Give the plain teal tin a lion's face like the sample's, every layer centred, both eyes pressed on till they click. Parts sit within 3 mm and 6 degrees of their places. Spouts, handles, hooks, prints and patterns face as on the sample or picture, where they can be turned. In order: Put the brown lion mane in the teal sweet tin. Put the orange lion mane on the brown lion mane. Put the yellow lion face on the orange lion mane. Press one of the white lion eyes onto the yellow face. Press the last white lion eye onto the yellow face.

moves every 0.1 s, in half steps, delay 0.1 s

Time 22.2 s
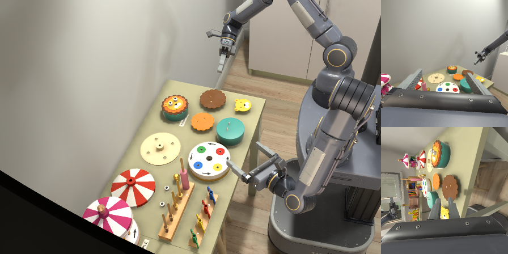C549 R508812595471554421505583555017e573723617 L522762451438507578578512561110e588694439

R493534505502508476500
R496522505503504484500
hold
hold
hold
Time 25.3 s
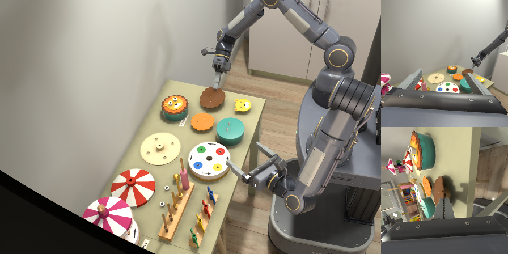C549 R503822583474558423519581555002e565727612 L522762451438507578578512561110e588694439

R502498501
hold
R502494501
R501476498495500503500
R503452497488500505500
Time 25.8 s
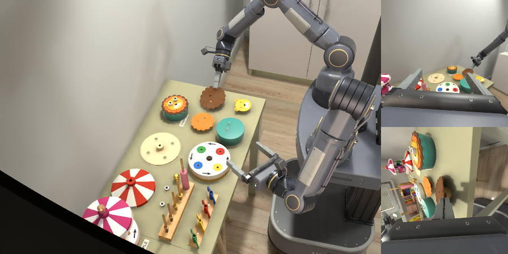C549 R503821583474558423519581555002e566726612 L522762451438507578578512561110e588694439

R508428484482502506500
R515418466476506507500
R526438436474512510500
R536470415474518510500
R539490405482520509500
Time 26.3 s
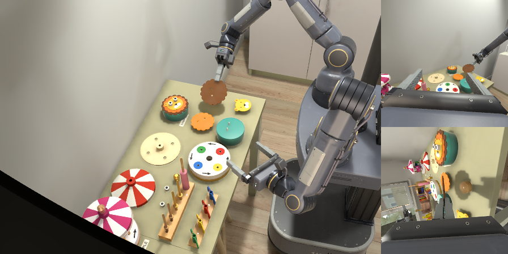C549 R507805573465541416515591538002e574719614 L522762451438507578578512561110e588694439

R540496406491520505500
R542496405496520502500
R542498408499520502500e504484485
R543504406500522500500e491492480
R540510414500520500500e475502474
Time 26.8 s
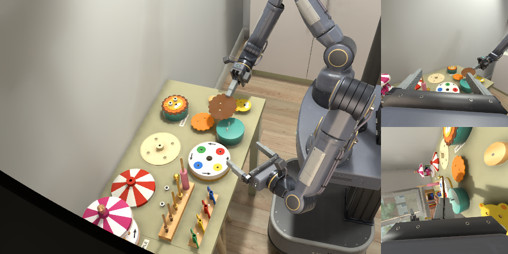C549 R517805548448534421518594528002e577715611 L522762451438507578578512561110e588694439

R533520431500516500500
R521524455500512500500
R512518479500508500500
R505504494
hold
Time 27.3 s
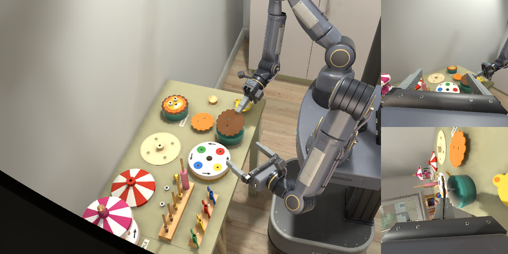C549 R524809534440534428522594526002e569718606 L522762451438507578578512561110e588694439

hold
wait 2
R500500503
hold
hold
R502498501
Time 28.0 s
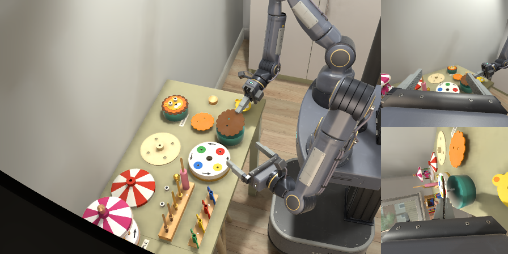C549 R523809534439534428522594526002e569718606 L522762451438507578578512561110e588694439

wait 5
R501506498500498500500
R500514497
R500518497
R503516500
R504516501
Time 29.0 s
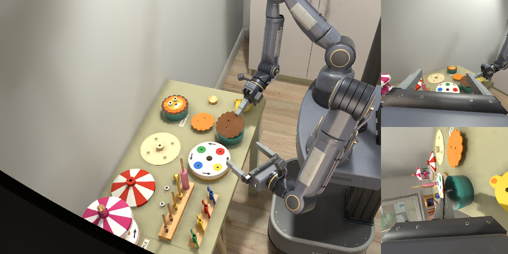C549 R523813534440534428522594526002e566721606 L522762451438507578578512561110e588694439

R503516503
R502518501
R502516501
R502510501
hold
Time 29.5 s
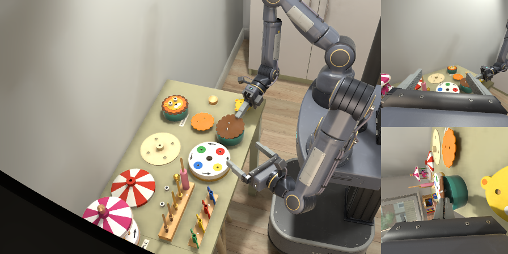C549 R523817534440534427521594526002e564725607 L522762451438507578578512561110e588694439

hold
hold
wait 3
R502500501500500500510
R502500501500500500507
hold
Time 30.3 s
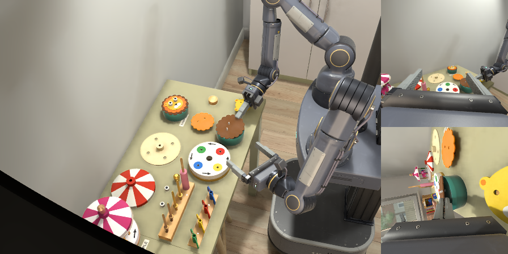C549 R523817534440534427521594526002e563725607 L522762451438507578578512561110e588694439

hold
hold
hold
R506496505
R513494513
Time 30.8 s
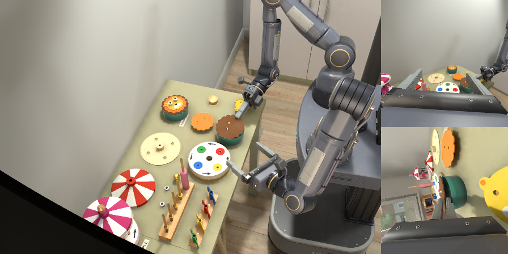C549 R524817534440534427522594526008e564725607 L522762451438507578578512561110e588694439

R518492520
R519492524
R516494518
hold
hold
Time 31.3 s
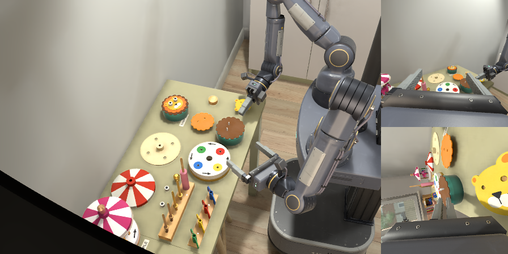C549 R527816539440534427522594526008e567723610 L522762451438507578578512561110e588694439

hold
hold
hold
R502498501
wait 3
R502476501 L496506517494496498500
R503452503 L488512537487494497500
R509428518 L479518558480492496500
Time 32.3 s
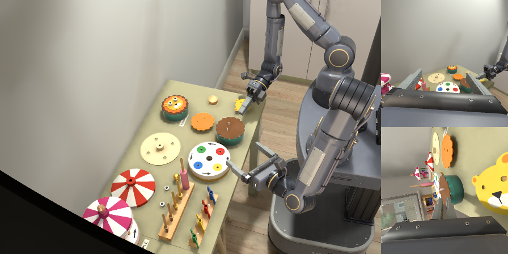C549 R527812539440534427522594526008e571718610 L521763453437510577577513562110e590693441

R516420537 L473524568474492494500
R525428564 L471528577471494494500
R532450583500500500540 L472528578471498494500
R535464593500500500540 L472528578473502496500
R536468594500500500540 L472528578473504496500
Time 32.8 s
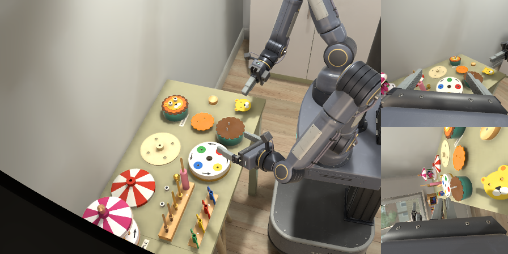C549 R533796554440534428522594526008e597703613 L513770472435530570576524561110e595690448

R536470594500500500540 L472528575474506497500
R535470596500498500540 L473526577474508497500
R535468596500498500540 L472528578474508497500
R535468596 L472528578477506497500
R536470594 L472530575478506495500
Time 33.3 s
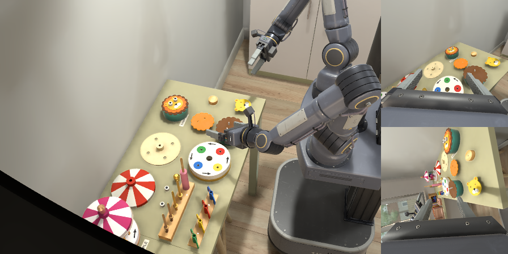C549 R542787579440535428522594527076e613698611 L505778493440548564580535548110e590692443

R535470596 L472532575479506494495
R534468595 L473536574481504492500
R533470589 L473538571480502489500
R529476572 L475542568480500486500e404542491
R521482553 L477548566481498485500e398548502
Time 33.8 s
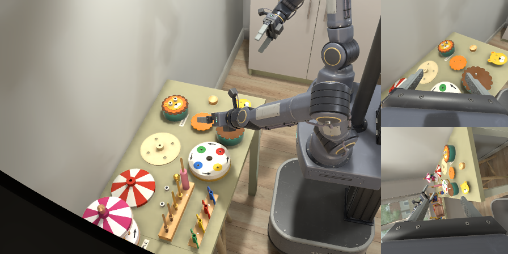C549 R551780604440535428522594527080e618697611 L497788513447564556585536539105e567700438

R511490527 L478552562482496480500
L477554559484494479500
R501498498 L482560557483490476500
R501498498 L481562554483488473500
L485560550484488472500
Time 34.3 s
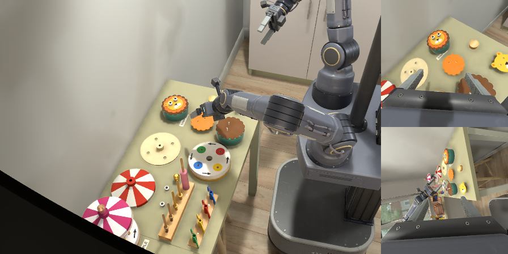C549 R553778610440534427522594527080e618698612 L491803530459581542589525539105e541714447

L489560545487488469500
L491556539487488469500
L491548534490488471500
L494538529492488475500
L496528520494490482500
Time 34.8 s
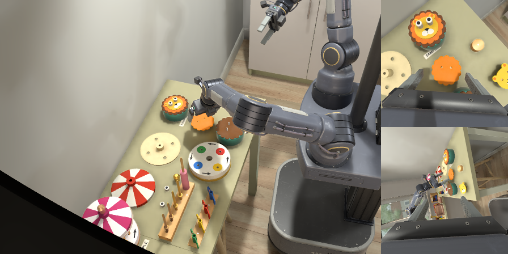C549 R553778610440534427522594527080e618698612 L488818541481594528588504547105e526730461

L500514510498496490500
hold
hold
hold
hold
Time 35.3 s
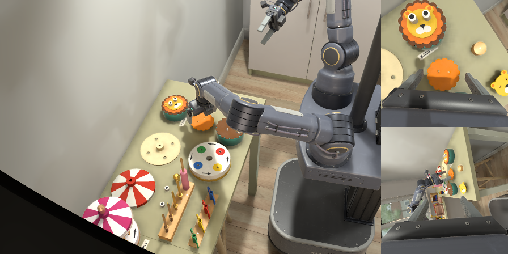C549 R553778610440534427522594527080e618698612 L487821543486596526587500549105e524732463

L500498497
R501498496 L500496497
hold
hold
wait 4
L503514497
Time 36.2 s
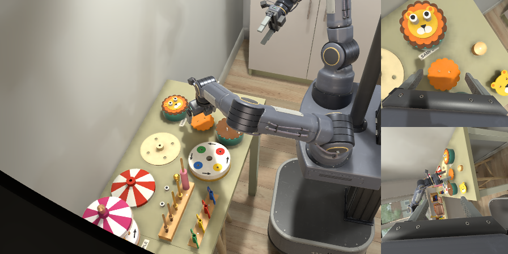C549 R553778609440534427522594527080e618698612 L487821543486596526587500549105e525732463

L503528497500498500500
L501532498
L501524498499500502491
L501516498
L501508498
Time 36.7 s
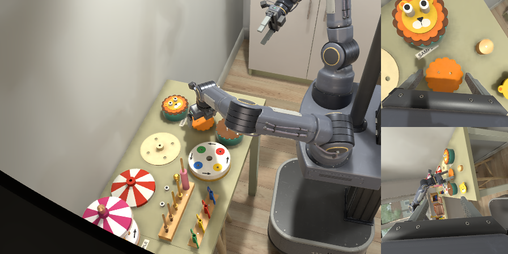C549 R553778609440534427522594527080e618698612 L487827543485596525587500550102e523735464

hold
L501498498500500500497
hold
hold
hold
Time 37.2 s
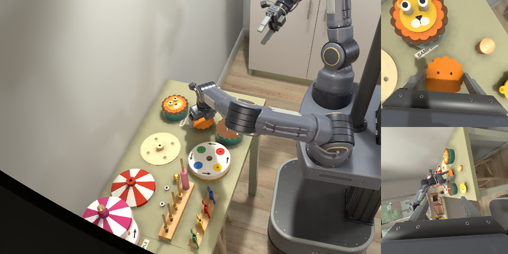C549 R553778609440534427522594527080e618698612 L487828543486596525587500550093e523735464

hold
hold
L501498498500500500503
hold
hold
hold
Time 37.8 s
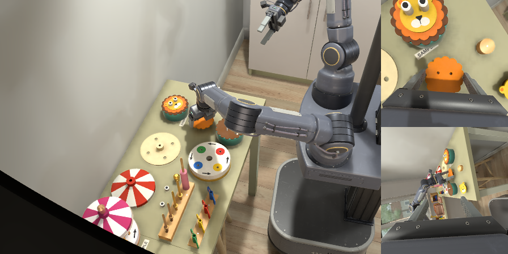C549 R553778609440534427522594527080e618698612 L487828543486596525587500550096e523735464

L501500498502500501497
hold
L500498497500500500496
L501498498500500500509
hold
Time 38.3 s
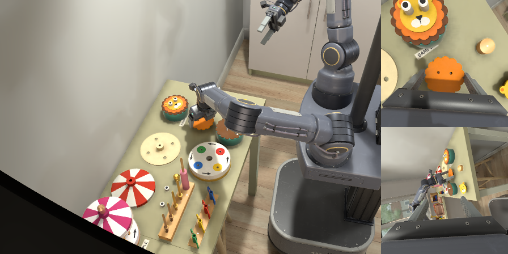C549 R553778609440534427522594527080e618698612 L487828543485596525587500550093e523735464

hold
hold
hold
L501478498
L501456498500498500500
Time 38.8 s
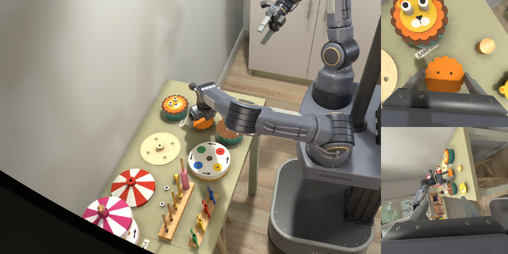C549 R553778609440534427522594527080e618698612 L487828543485596525587500550096e523734464

L507438495500488500500
L515434491500476500500
L532446480500468500500
L547460471500464500500
L558478464500462500500
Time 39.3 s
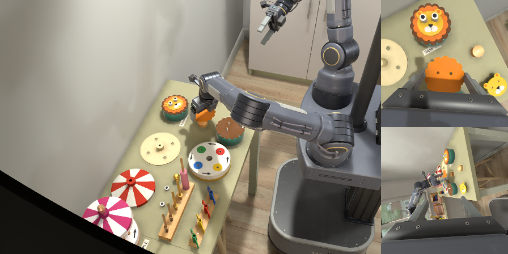C549 R553778609441534427522594527080e618698612 L492813540481596522576500565096e532721462

L564492462500462500500
L566500461501462498500
L563504461501462498500
L560508461500464500500
L556512466500466500500
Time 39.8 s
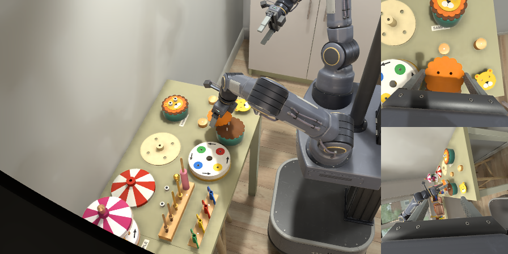C549 R553778609441534427522594527080e618698612 L508812530474596515549500587096e543709461

L546514473498472499500
L532514480498480499500
L517508488500490500500
hold
L501500498
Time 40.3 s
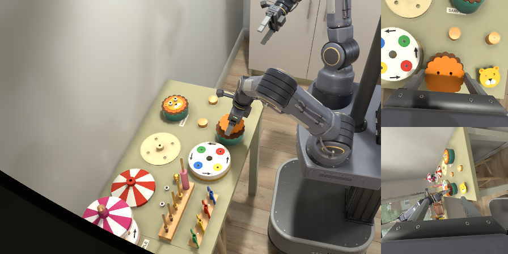C549 R553778609441534427522594527080e618698612 L517815525472596510532500595096e546706463

hold
hold
hold
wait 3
L496510502
L489520504
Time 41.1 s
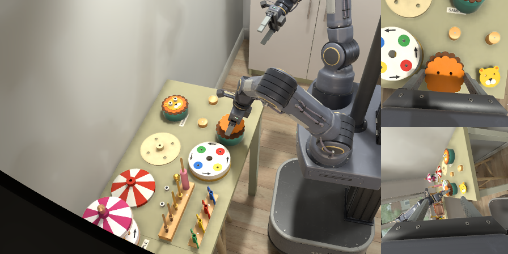C549 R553778609440534427522594527080e618698612 L517815525472596510533500595096e545706464

L490522502
L498516499
L501508498
L501502498500498500500
L501500498
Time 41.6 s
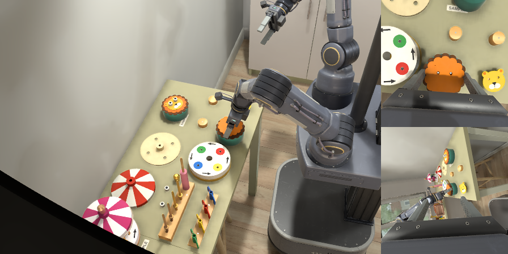C549 R553778609440534427522594527080e618698612 L515820526472596510532500595095e542708466

hold
hold
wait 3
L501498498500500500509
hold
hold
